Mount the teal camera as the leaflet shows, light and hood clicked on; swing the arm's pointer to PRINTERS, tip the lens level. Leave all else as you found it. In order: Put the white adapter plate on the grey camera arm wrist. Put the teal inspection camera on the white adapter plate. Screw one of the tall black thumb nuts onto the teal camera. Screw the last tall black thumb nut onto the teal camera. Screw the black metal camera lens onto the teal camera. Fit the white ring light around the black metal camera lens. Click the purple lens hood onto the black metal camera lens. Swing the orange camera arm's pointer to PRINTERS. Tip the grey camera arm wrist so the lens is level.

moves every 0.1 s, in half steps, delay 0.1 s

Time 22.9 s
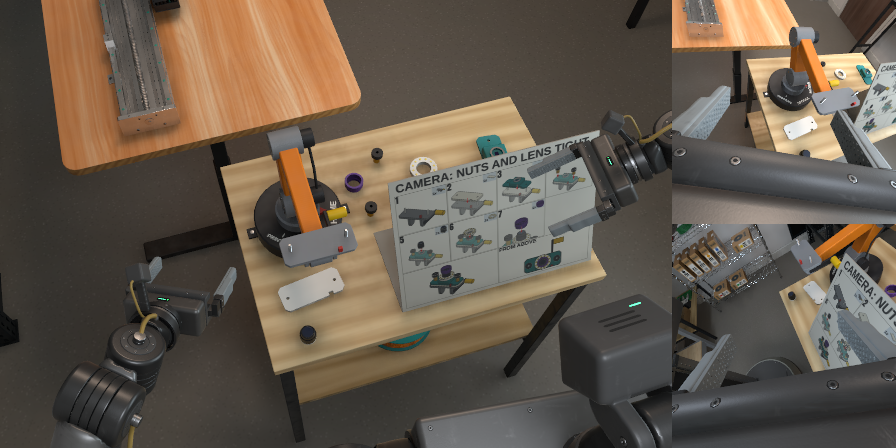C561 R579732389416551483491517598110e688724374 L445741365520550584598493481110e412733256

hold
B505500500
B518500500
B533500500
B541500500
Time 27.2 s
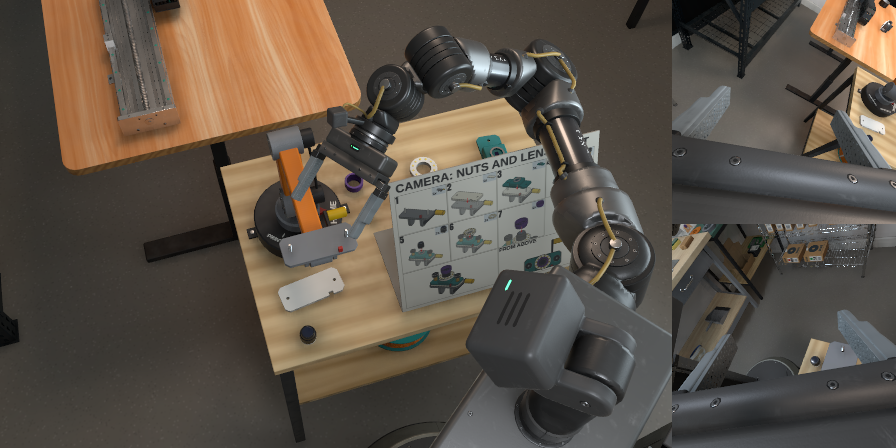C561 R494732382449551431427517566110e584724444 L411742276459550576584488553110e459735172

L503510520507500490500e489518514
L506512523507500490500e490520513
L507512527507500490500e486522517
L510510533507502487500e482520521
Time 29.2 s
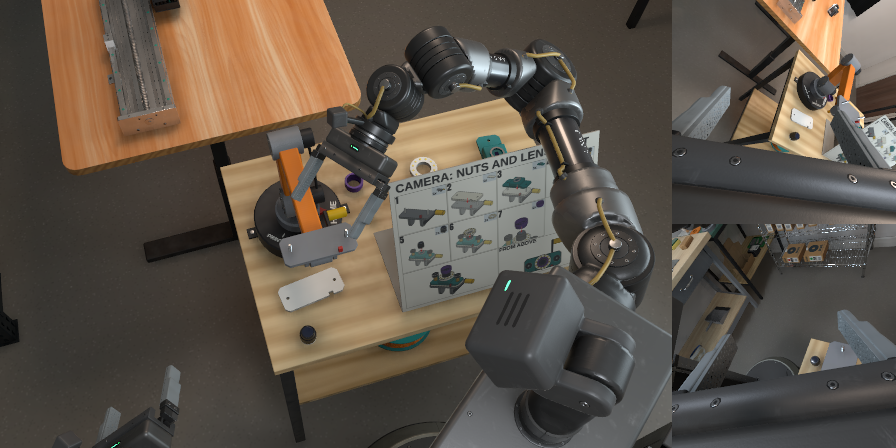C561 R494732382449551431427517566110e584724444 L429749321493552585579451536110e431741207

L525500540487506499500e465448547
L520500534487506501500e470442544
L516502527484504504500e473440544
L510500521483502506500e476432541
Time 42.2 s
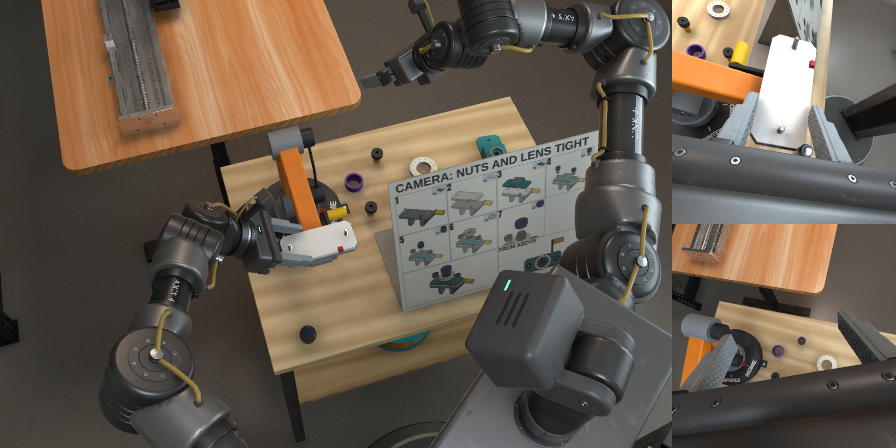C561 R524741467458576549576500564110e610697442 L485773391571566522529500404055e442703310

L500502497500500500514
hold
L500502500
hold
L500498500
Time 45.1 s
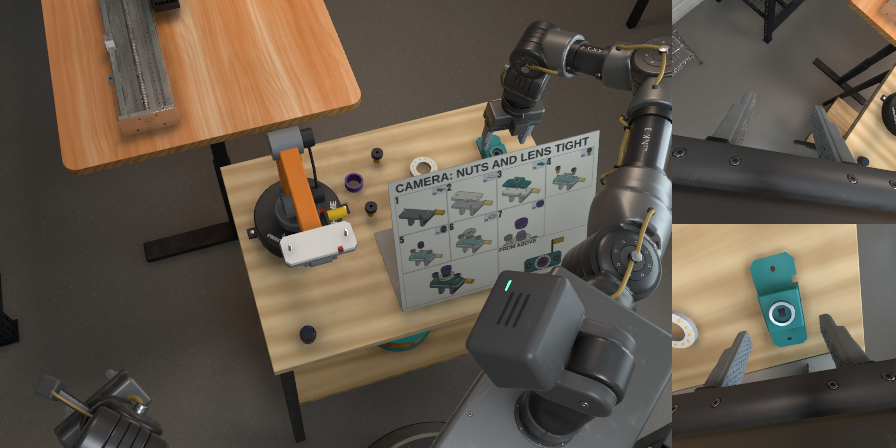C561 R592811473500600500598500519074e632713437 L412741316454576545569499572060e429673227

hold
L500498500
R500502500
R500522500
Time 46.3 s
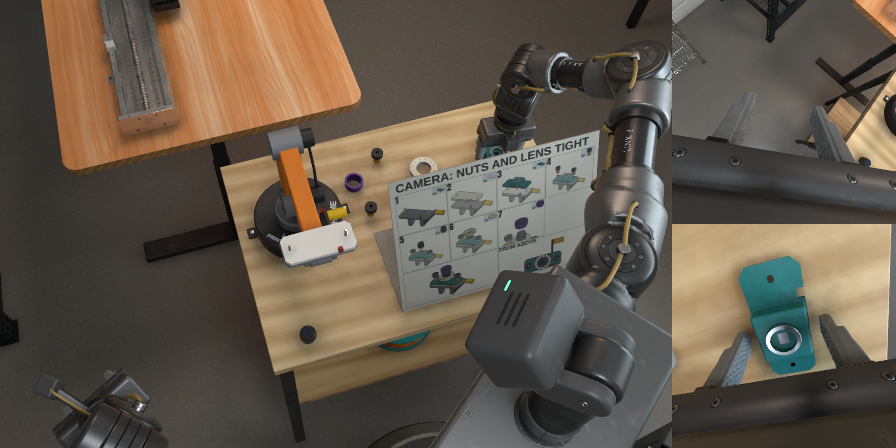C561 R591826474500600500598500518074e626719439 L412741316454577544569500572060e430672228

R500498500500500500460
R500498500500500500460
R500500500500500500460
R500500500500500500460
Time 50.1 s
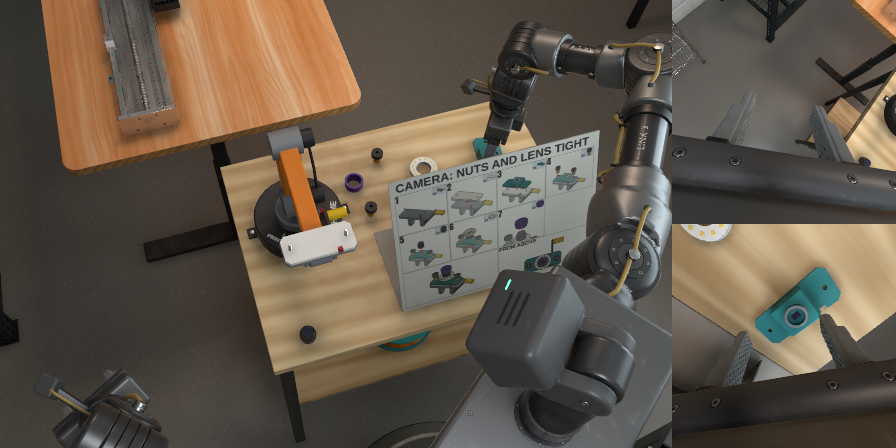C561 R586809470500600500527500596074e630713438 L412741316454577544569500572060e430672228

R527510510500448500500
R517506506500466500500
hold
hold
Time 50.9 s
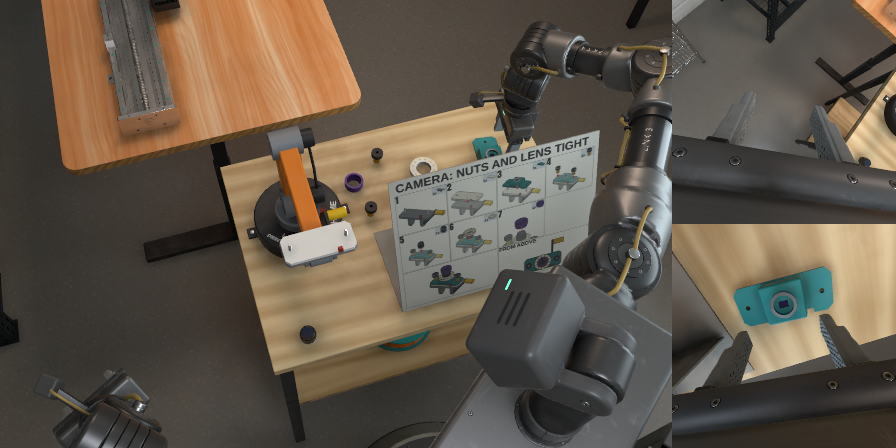C561 R592812473500600500488500599074e632714437 L412741316454577544569500572060e430672228

R484544501
R489540500503500500500
R494536500
R497530500
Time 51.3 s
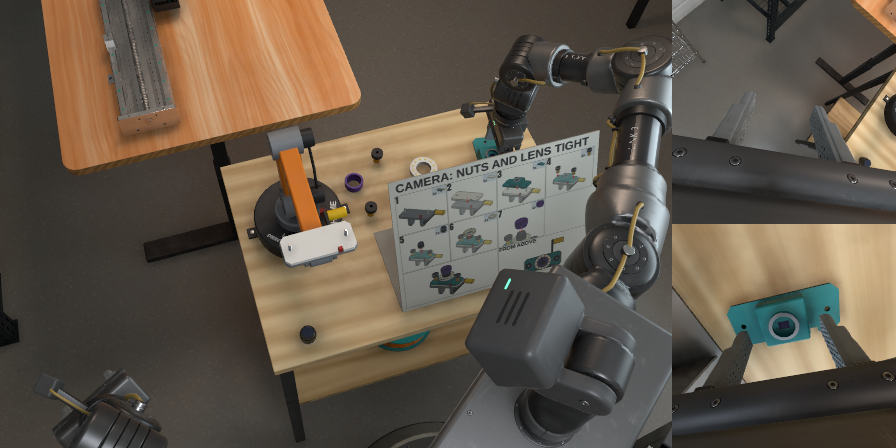C561 R589820473500600500487500599074e626716439 L412741316454577544569500572060e430672228

R500526500
R500516500
hold
R500500500
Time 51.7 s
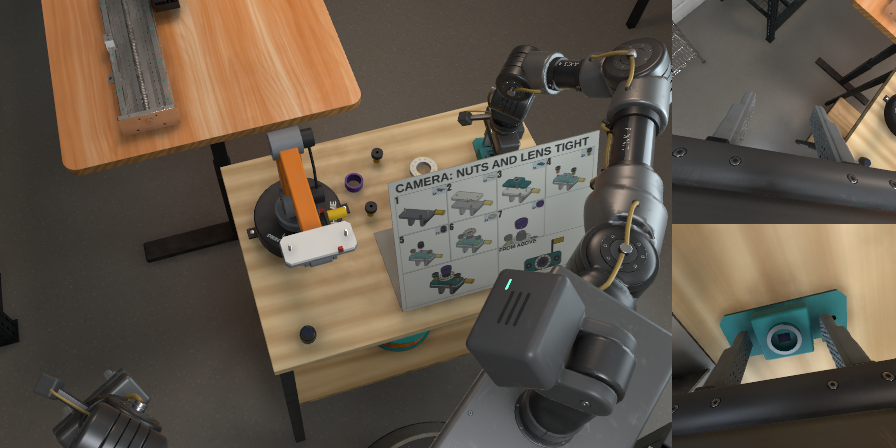C561 R588826473500600501487499599074e624718440 L412741316454577544569500572060e430672228

R500500500500500500460
R500500500500500500460
R500500500500500500460
R500500500500500500460
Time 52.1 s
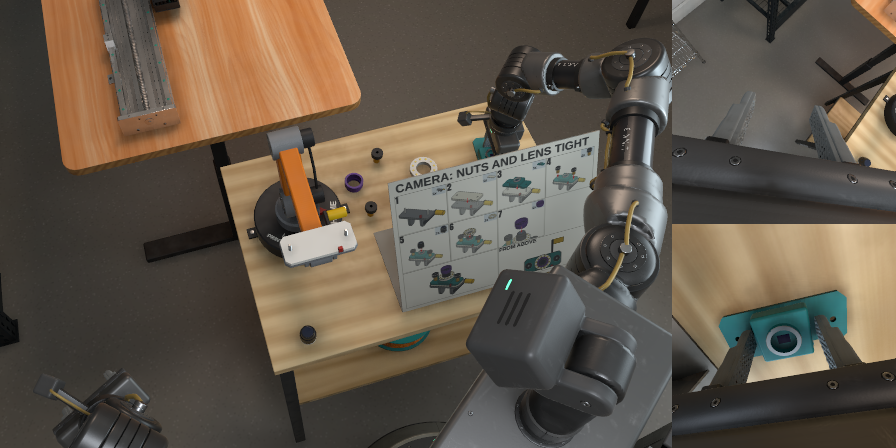C561 R588826473500600501487499599057e624718440 L412741316454577544569500572060e430672228

R500498500500500500460
R500498500500500500490
R500498500500500500490
R500500500500500500490
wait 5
R499478499
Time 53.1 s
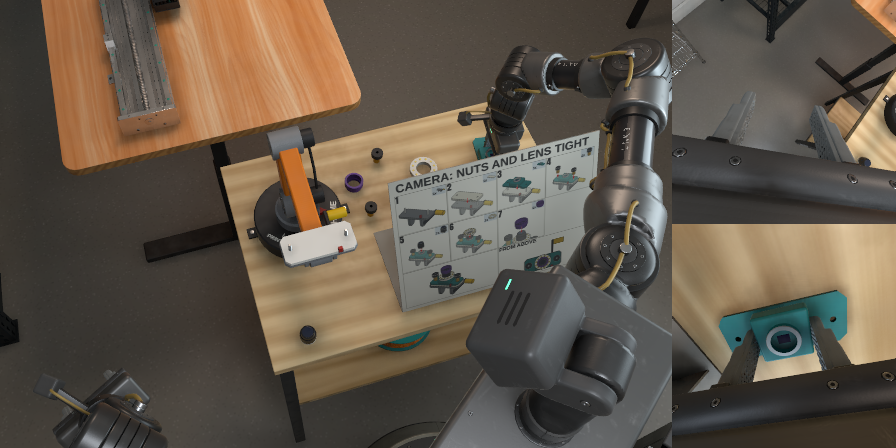C561 R588826473500600501487499599053e624718440 L412741316454577544569500572060e430672228

R494454497
R483426492500508500500
R470408484500518500500
R455392480500526500500
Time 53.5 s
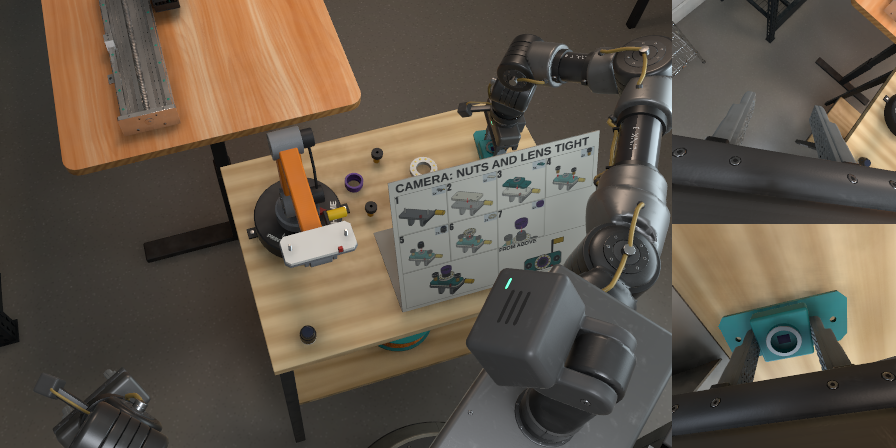C561 R586816472500600501490499600053e627716439 L412741316454577544569500572060e430672228

R446386477499530499500
R442382476499532499500
R443380475499532499500e473452507
R441380472500534500500e466428506
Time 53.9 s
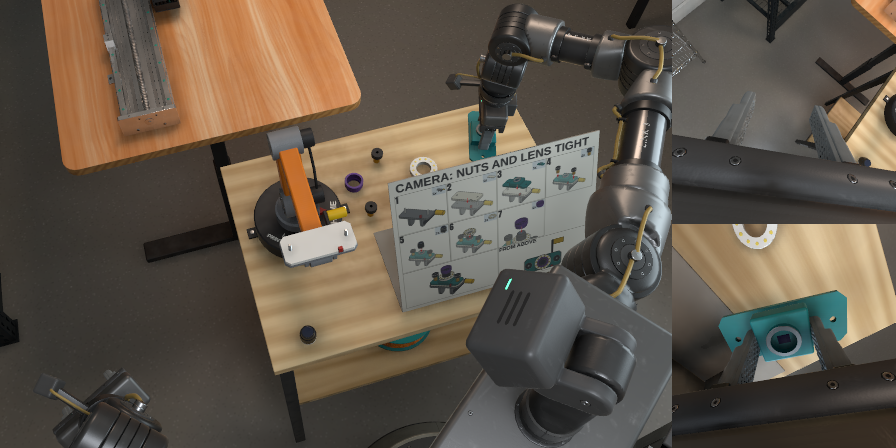C561 R576793468500600501510499599053e627710439 L412741316454577544569500572060e430672228

R439380468500534500500e462408501
R438386458500536500500e459402496
R436394448499536499500e455404492
R432404435499538499500e450414490
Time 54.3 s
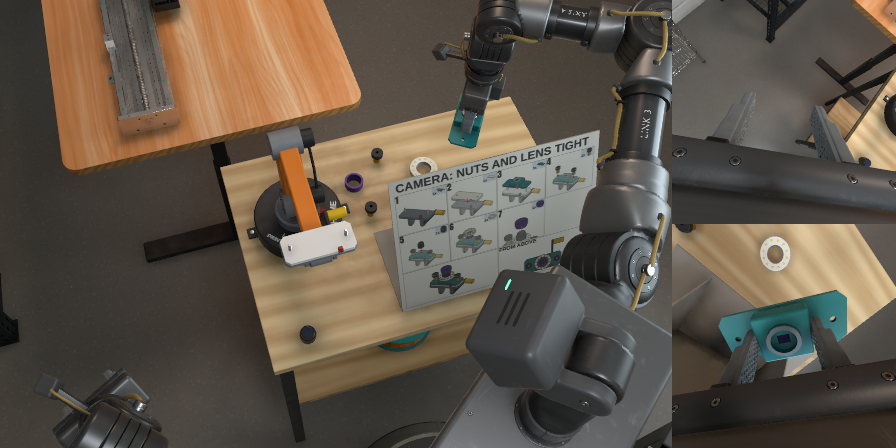C561 R564771461500600501534499594053e620695439 L412741316454577544569500572060e430672228

R431418422499538499500e448420487
R428434408500540500500e446422483
R426446398500538500500e441432483
R428462391499536501500e435448486
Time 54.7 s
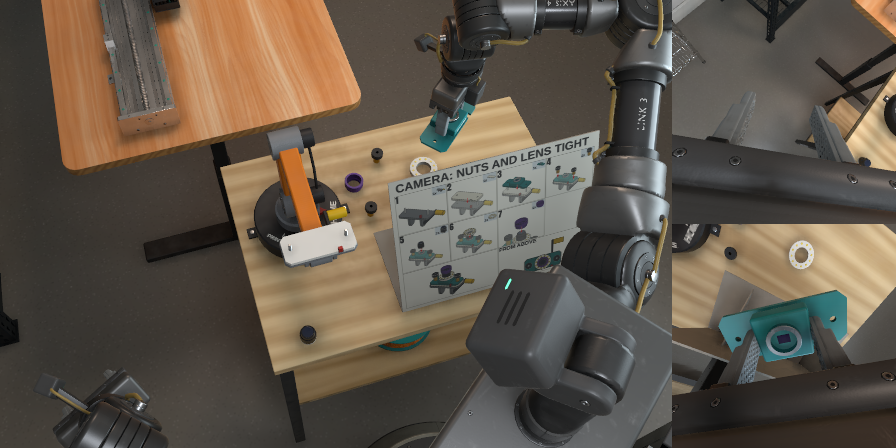C561 R550755445500600501557499582053e610678437 L412741316454577544569500572060e430672228

R429476387497536500500e429458489
R432490384497534500500e421462486
R433498383497532500500e412466483
R431504383499532501500e402470479
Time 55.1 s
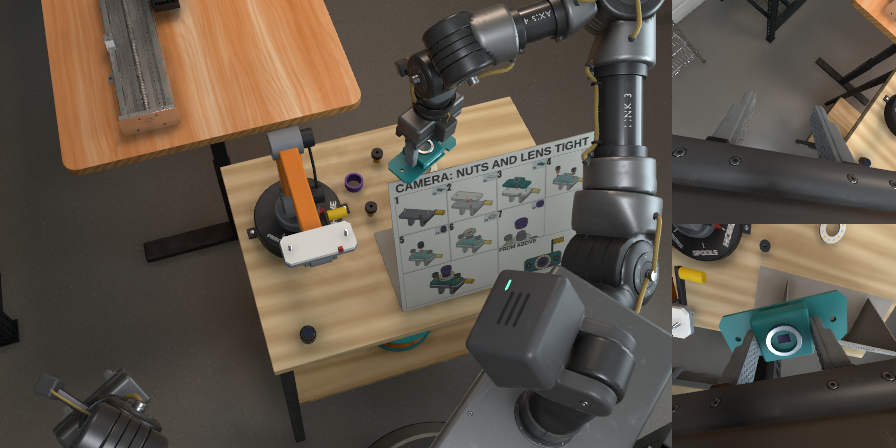C561 R536751423501600501575499566053e596669434 L412741316454577544569500572060e430672228

R428508383499534501500e393474475
R424516387499534501500e381482469
R421524393497534500500
R418534401497534500500
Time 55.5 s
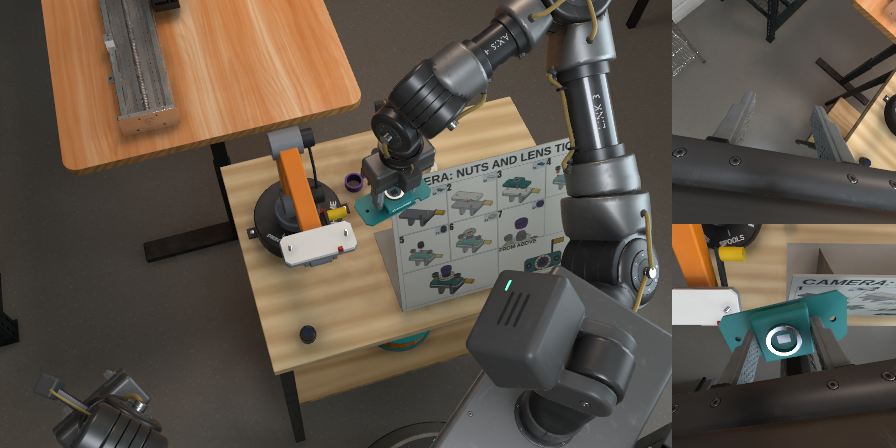C561 R522753401500600501588499547053e576663429 L412741316454577544569500572060e430672228

R419538411499532501500
R432536435499524501500
R453528459499516501500
R476516479
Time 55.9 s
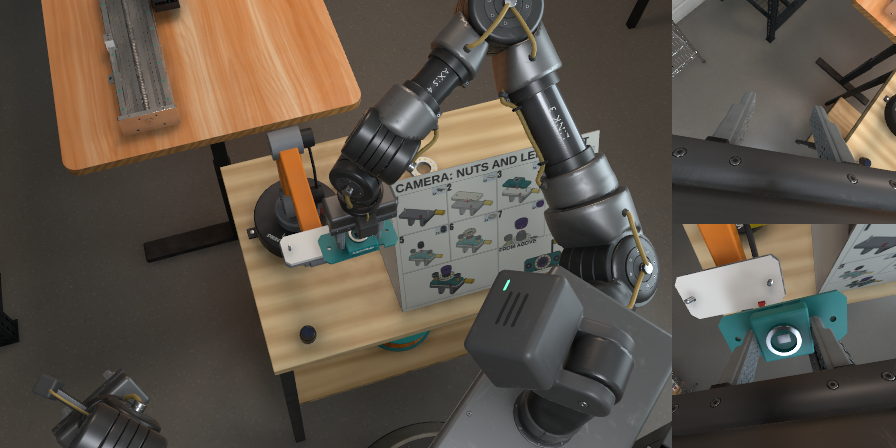C561 R507760386501600501595499530053e552665422 L412741316454577544569500572060e430672228

R493506493
hold
hold
hold
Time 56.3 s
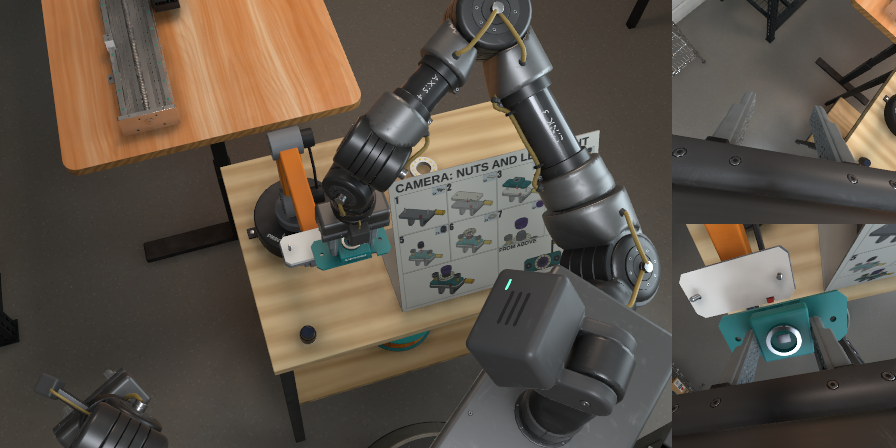C561 R505762385500600500596500528053e548667421 L412741316454577544569500572060e430672228

R483500508
R467502518
R451504527
R443504531
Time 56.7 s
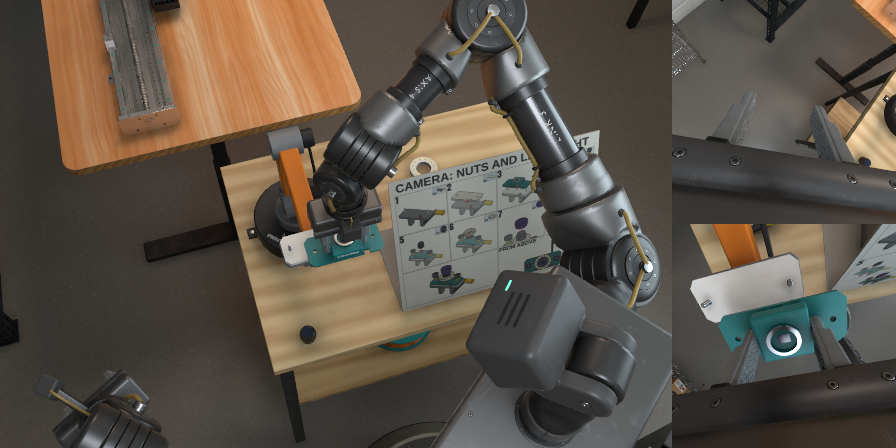C561 R501762387501600500596499528053e547668421 L412741316454577544569500572060e430672228

R448508530
R460514523
R477520514
R490520507
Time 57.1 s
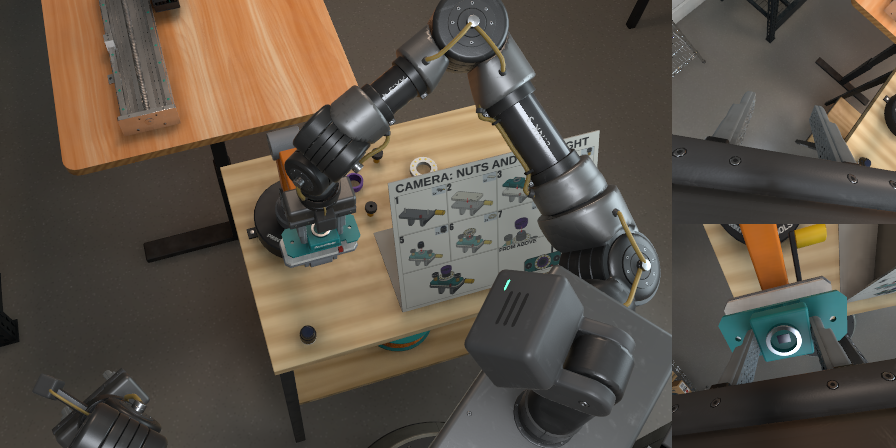C561 R492764392501600500596499528053e543671419 L412741316454577544569500572060e430672228

R499514501
hold
hold
hold
hold
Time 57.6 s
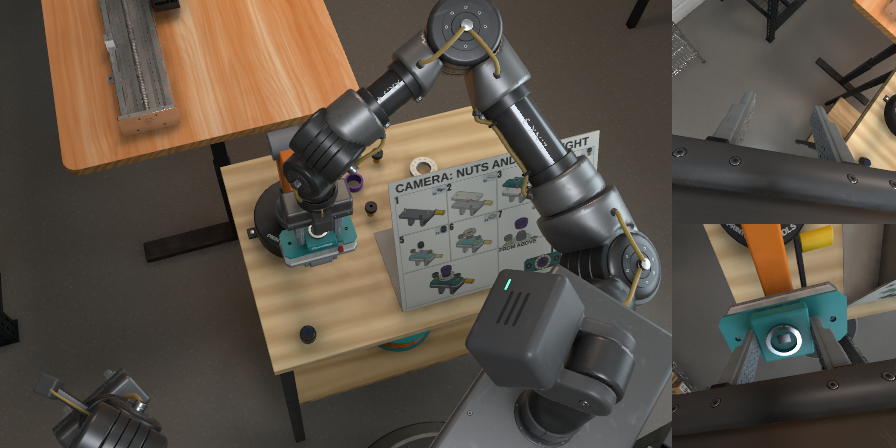C561 R491767393500600500596500528053e541673420 L412741316454577544569500572060e430672228

hold
R500502500
R500506500
R500510500
R500508500
hold
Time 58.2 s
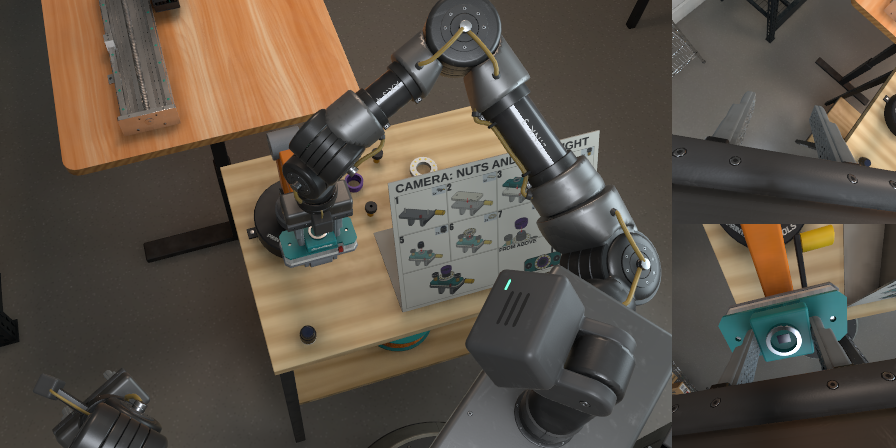C561 R491768393500600500596500528053e541674420 L412741316454577544569500572060e430672228

hold
hold
R500510500
R500520500
R500518500
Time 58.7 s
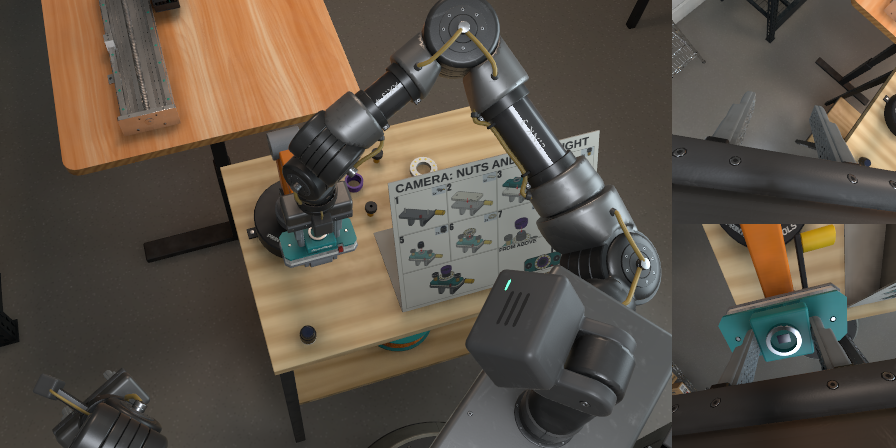C561 R491769393500600500596500528053e540675420 L412741316454577544569500572060e430672228

hold
hold
hold
R501502499500500500512
hold
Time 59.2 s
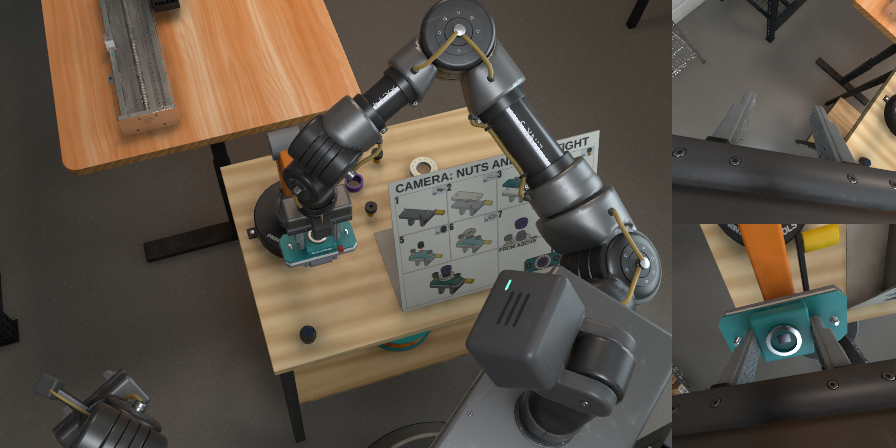C561 R491771393500600500596500528053e540676420 L412741316454577544569500572060e430672228

hold
hold
R500488500
R500466500
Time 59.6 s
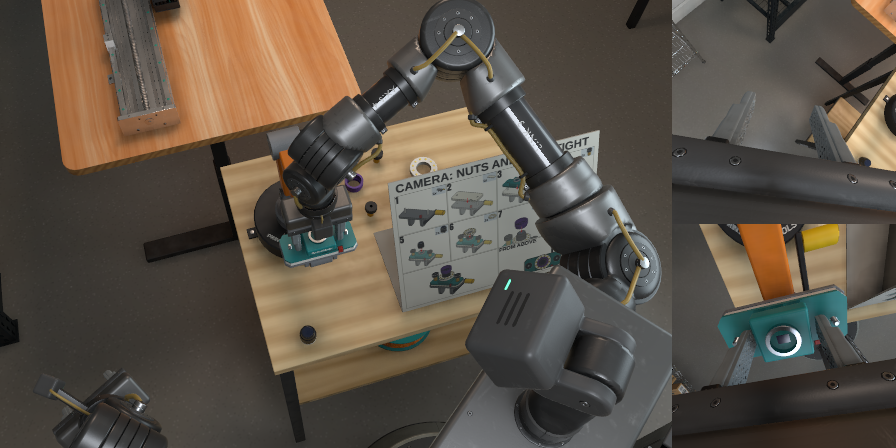C561 R491772393500600500596500528065e540676420 L412741316454577544569500572060e430672228

R504452516500496500483
R516450541500490500500e540464506
R527474572500482500500e552478521
R535508598500476500500e557502537
